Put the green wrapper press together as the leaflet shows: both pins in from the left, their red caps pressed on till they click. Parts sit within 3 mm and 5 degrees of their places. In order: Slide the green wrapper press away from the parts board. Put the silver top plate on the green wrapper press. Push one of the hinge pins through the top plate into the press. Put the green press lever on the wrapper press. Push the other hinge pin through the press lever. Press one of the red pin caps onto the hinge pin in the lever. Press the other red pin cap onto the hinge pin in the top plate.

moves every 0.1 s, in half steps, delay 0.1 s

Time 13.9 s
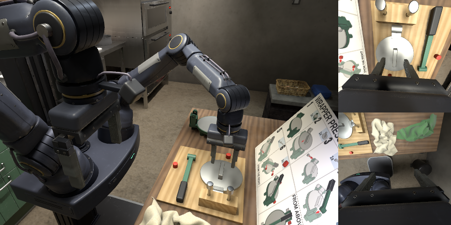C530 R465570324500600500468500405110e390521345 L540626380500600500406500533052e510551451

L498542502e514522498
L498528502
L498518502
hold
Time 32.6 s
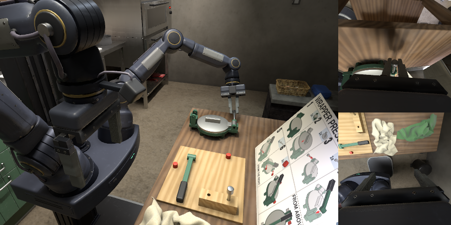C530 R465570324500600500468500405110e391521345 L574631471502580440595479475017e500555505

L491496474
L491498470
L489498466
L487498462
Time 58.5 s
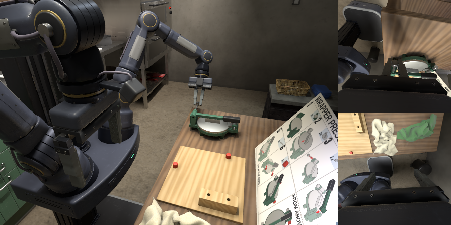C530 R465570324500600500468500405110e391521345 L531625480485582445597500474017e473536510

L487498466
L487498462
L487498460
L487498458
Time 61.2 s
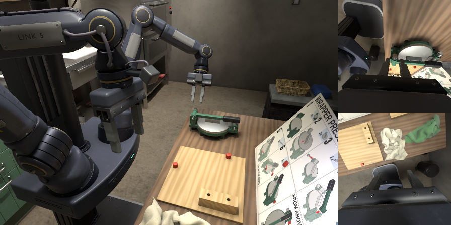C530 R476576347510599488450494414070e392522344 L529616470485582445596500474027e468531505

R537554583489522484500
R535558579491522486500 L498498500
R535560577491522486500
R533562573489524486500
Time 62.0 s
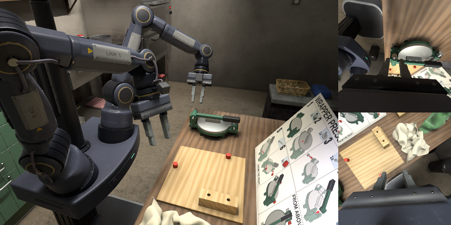C530 R492603380523591465424494436046e427521343 L529616470485582445596500474027e468531505

R526574563489522484500
R524576557489522484500
R520572549491520486500
R515560537492516490500
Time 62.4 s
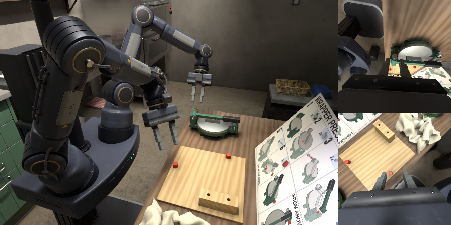C530 R498618393525585453414497449046e450526359 L529616470485582445596500474027e468531505

R509542524496510492500
R504522510498506496500
R500508502
hold
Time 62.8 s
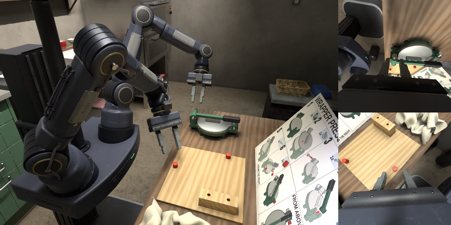C530 R500626397525582448410499456046e459531370 L529616470485582445596500474027e468531505

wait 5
R496498498
hold
hold
hold
R500506496
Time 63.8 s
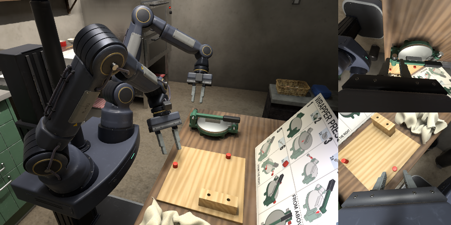C530 R499626397525582448410499455046e459532370 L529616470485582445596500474027e468531505

R500514490
R505524480
R507532476500500498500e518514493
R507534476
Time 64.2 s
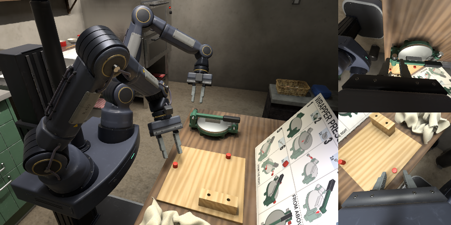C530 R501630394525582448410499456046e461532369 L529616470485582445596500474027e468531505

R507532478
R507522484
R502516488
hold
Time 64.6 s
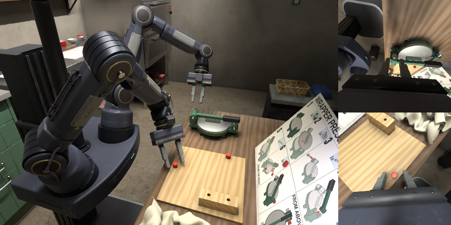C530 R502636391526582448410500456046e464535368 L529616470485582445596500474027e468531505

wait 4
R498500498500500500460
R498500498500500500460
R498498498500500500460
R498498500
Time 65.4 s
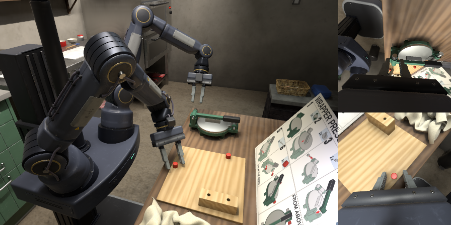C530 R502637390526582448410500455046e464535368 L529616470485582445596500474027e468531505

R498498500500500500460
R498500500500500500471
hold
hold
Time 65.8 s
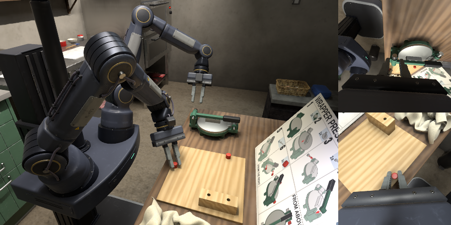C530 R502637390526582448410500455017e464535368 L529616470485582445596500474027e468531505

R498494498 L498504500500500500473
R498486500502502500500 L498512500
R500476506508504500500 L498522502
R504468514514506500500 L498530502
R507466526526508501500 L498532502
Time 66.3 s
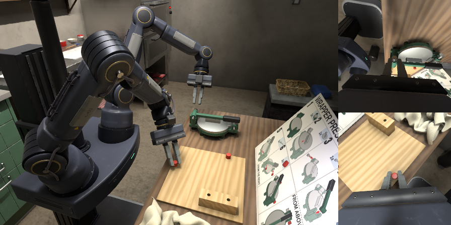C530 R502635391525583450410500457017e463534367 L529618471485582445596500474007e469532506

R511472540538512503500 L498528500
R514480549546516506500 L496518500
R516486555550518506500
R516490557552518504500e504510454
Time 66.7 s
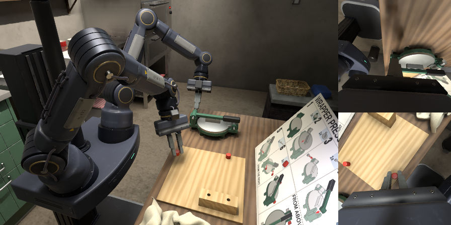C530 R505629399519593469406508466017e460532360 L529624471485582445596500474000e472534508

R518488561554518504500e508514452
R518490559552518506500e510518456 L498498498500498500500
R520490559552518506500
R518492559552518504500
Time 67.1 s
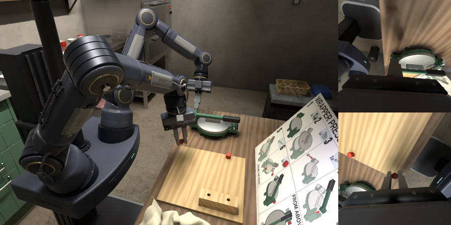C530 R509627411514599504403514483017e461535351 L529625471485582444597500474000e472534508

R518492561554518504500
R518494559552518504500
R520494559552518504500
R520496559552518506500e532552457
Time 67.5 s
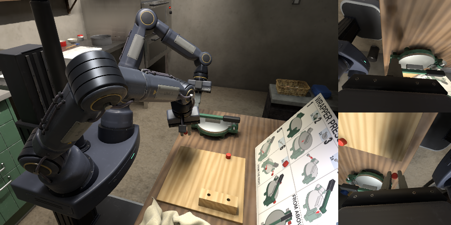C530 R514625424513591538401514501017e464540343 L529625471485582444597500474000e472534508

R520496559554518506500
R520498553552518504500
R518498547546516504500
R513498538538514503500
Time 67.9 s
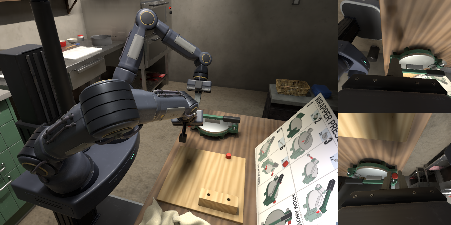C530 R519625436517572567402506518017e470551336 L529625471485582444597500474000e472534508

R509498526526510501500
R504500514516504501500
hold
hold
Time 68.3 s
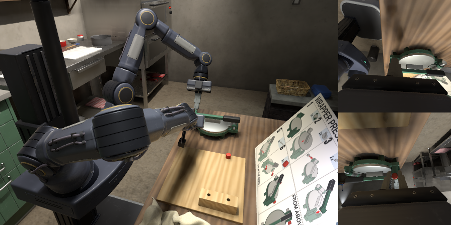C530 R521625442521558579403500526017e475560332 L529625471485582444597500474000e472534508

hold
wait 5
R496500500498502500500 L496498492
R494500502 L494498488
R496500506498500500500 L494498486
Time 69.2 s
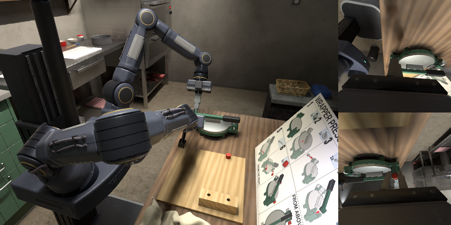C530 R521625442521558579403500526017e475561332 L529625471485582444597500474000e472534508

R500498506 L496498488
R500498508 L496498490
R500498510 L496498494500500498500
R500498512
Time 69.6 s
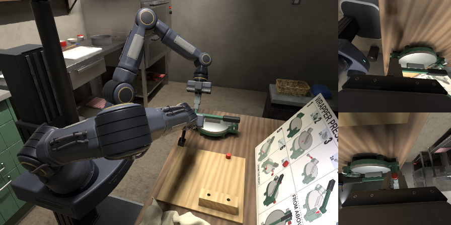C530 R521625444521559578403500526017e475559334 L528625468485582444597500474000e471534507

R502498510
R500500506
hold
hold
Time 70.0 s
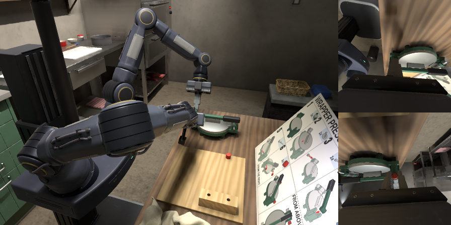C530 R522625446521559578403500526017e476559336 L528625468486582444597499474000e471533507

hold
R498498502
R500498506
R500498510 L496498494
R502498510 L494498490
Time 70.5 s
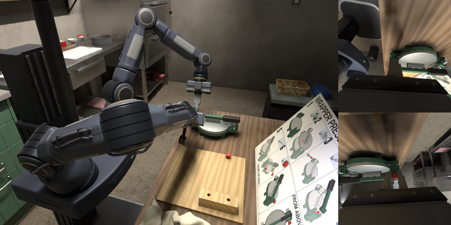C530 R522625447521559578403500526017e477559337 L528625468486582444597499474000e471533507

R502496514 L493498484
R501496520 L491498478
R501498520 L491500476
L491498476
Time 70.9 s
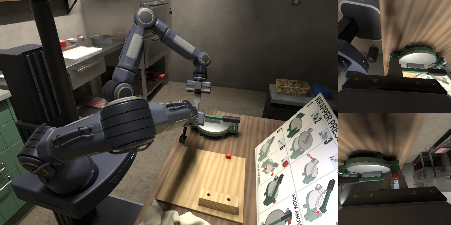C530 R522625447521560578403500526017e477559338 L528625468487583446597499475000e471533506

R500498514 L493498480
R498498508 L494498486
R496498504 L496500492
R496498500 L496500500
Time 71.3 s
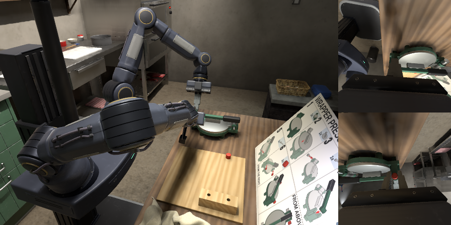C530 R522625447521559578403500526017e477559338 L528625468486583446597499475000e471533506

R496498496 L498498504
R496498494 L500498508
R494498492 L500498508
L500498506
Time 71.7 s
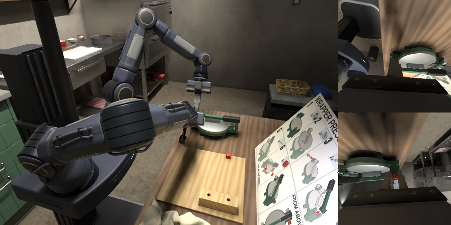C530 R522625447521558578403500526017e477559337 L528625469486582444597500474000e471533507

hold
L498498500
hold
hold
R494498492500500500510
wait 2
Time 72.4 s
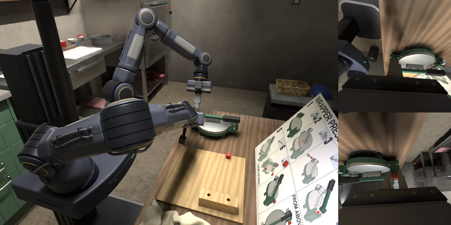C530 R522625447521558578404500526017e477559337 L529625470486582444597500474000e471534507

hold
hold
hold
R498494496 L498494502
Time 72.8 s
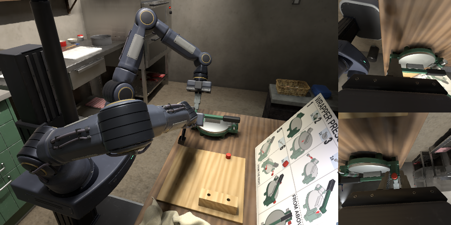C530 R522625446521558578404500526027e476559336 L529625470486582444597499474000e471534507

R494488486 L500486508
R493480474498498500500e487498476 L502476514
R491474460494498500500e477490471 L503468520
R500474452484494499519 L503464520
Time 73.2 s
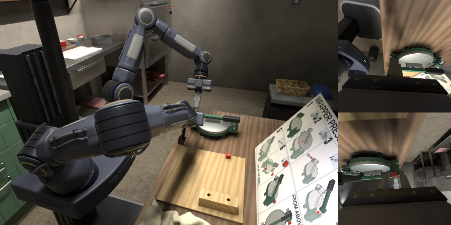C530 R521623443521559578403500526027e475558334 L529622472486582444597500474000e471533507

R508480452472490497500 L501470518
R517488461460486495500 L502480512
R525500465452482494500
R531504465446480494500
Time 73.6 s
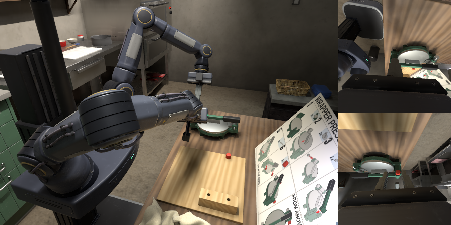C530 R523619434517572567402506519045e470551334 L530617475486582444597499474000e469532506

R533506463444480496500e516482569
R531506463446482494500e520490569
R533510463446482494500
R533510465444482494500
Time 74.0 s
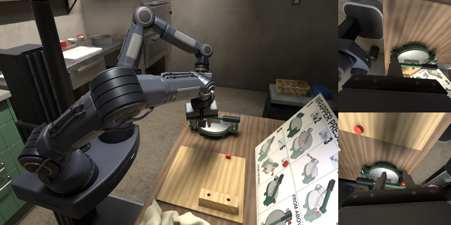C530 R530620427513592537401513501046e472547348 L530616476486582444597500474000e469532506

R533510465444482494500
R533510463444480494500
R533510463446480494500
R533512465446480492500
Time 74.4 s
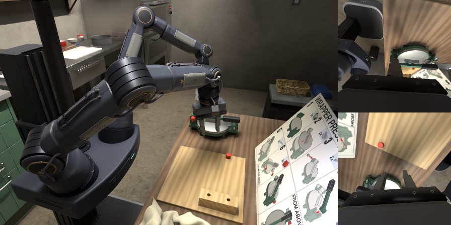C530 R537623419514599501403513481046e476547364 L530616476486582444597499474000e469532506

R535512463444480492500
R531510467448482494500e516532567
R529510471452482494500
R523508477460486495500
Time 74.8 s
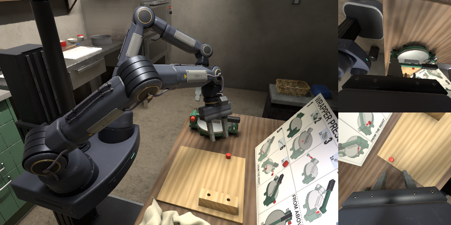C530 R545625412520592466407507464046e479552379 L530616476486582444597499474000e469532506

R515504483472490497500
R508502490484494497500
hold
hold
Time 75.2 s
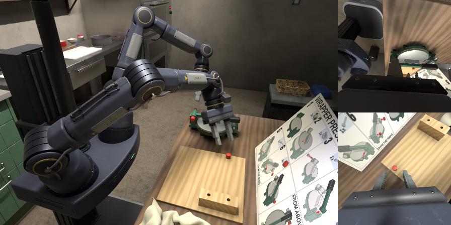C530 R549626409525582449410500456046e480556386 L530616476486582444597499474000e469532506

hold
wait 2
R498506494
R500514488
R505524480
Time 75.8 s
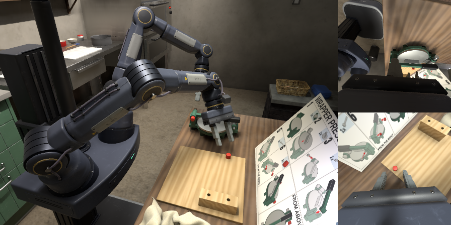C530 R549627408526582448410500456046e480556386 L530616476486582444597499474000e469532506

R509532476
R509536476
R507532478
R505522482
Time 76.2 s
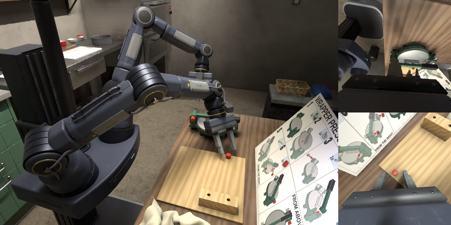C530 R551634404526582448410500456046e482558384 L530616476486582444597500474000e469532506

R502512488
R500506494
hold
hold
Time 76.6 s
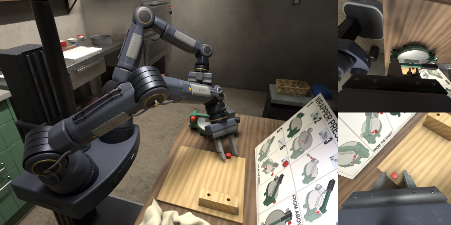C530 R552637402526582448410500456046e483559383 L530616476486582444597499474000e469532506

hold
hold
R498498500500500500460
R498498500500500500460
R498498500500500500460
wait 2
R496498498500500500467
hold
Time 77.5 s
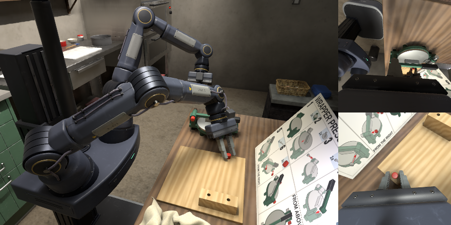C530 R552637402526582448410500456019e483560383 L530616476486582444597499474000e469532506

hold
R498494500 L502498496
R498486500 L514500492
R500476504506502500500 L535502485
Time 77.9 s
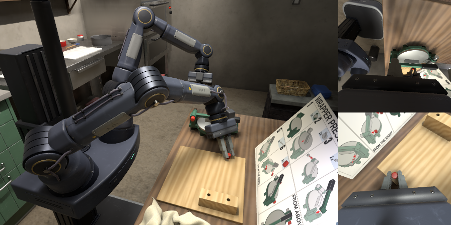C530 R552637402525582448410500456017e483559383 L530616475486582444597499474000e469532506

R502472508516504501500 L557506476e549536518
R504476514526510503500 L573512469e565546518
R505482522538514505500 L587520463e580556511
R507490528546516506500 L591528461e586560499
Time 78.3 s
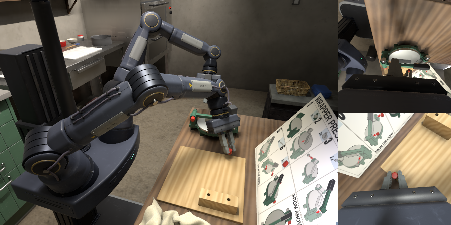C530 R552632404523587456409504459016e482557380 L542618471485582444597500474000e478538509

R507496530552518504500 L591536461e586566489
R507500532552518504500 L581538465e579564483
R509500534554518504500 L575540469e573564479
R509500534552518506500 L559534476e557552480
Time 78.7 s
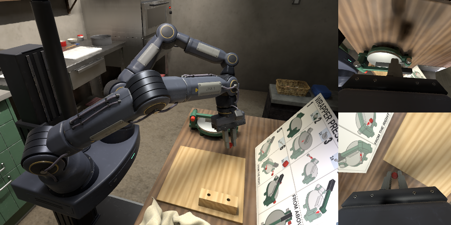C530 R554631410516598486404512474016e484559371 L561625464485582444597500474000e496551507

R509500532552518506500 L539524483e539538485
R509500534552518506500 L518512491
R509498532552518504500
R509498532552518504500e510540442 L500498500
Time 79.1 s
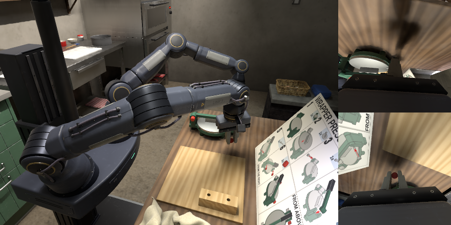C530 R557631418512597521401514492016e486563361 L570631460485582444597500474000e505560504

R511498532554518504500
R513500532554518506500
R511498530552518506500
R511498528550518504500
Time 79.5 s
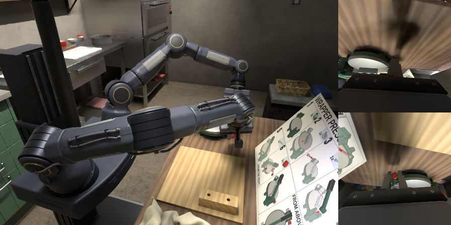C530 R560631425514583554401510510016e487571349 L571631460486582444597500474000e505560504

R509498524544516504500
R507498518536512503500
R506498512526508501500
R502498506516504501500
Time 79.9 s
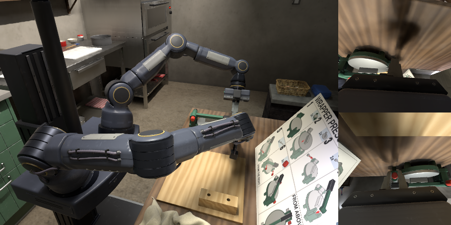C530 R562631430519563575403502523016e488581341 L571631460486582444597499474000e505560504

hold
hold
hold
hold
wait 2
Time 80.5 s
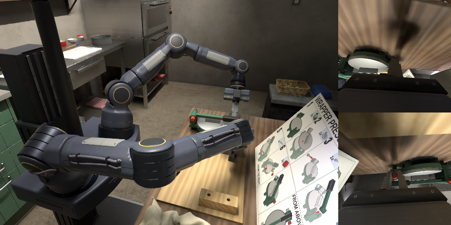C530 R563631431520557579403500525016e488585339 L570631460486582444597499474000e505560504

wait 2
L496498492
R498500502 L496498486502500502500
R498500504498500500500 L495498484
R500500508 L494498488
R500498510 L496498492
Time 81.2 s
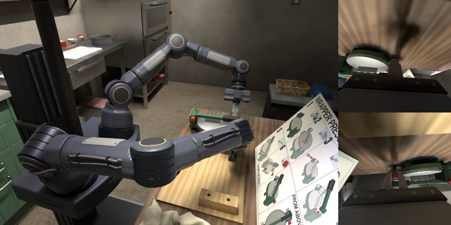C530 R563632431520558579403500525016e488585340 L570631458485582445597501474000e505559503

R500498510 L496498494
R502498508
R502498510
hold
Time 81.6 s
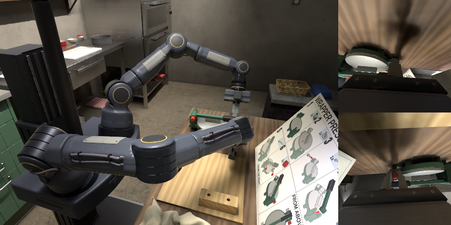C530 R564631434520558579403500525016e489584342 L570631457485582445597501474000e505559503

hold
hold
R498500504
R498500508 L498498496
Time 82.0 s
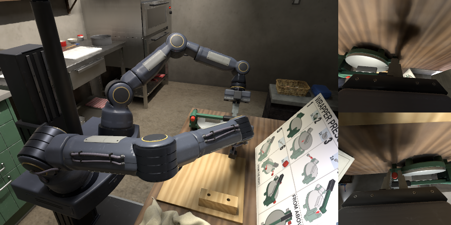C530 R564631435520558579403500525016e489584343 L570631457485582445597501474000e505559503

R500500510 L496498494
R500500512 L494498490
R501500516 L493498484
R501500520 L493498478498500500500
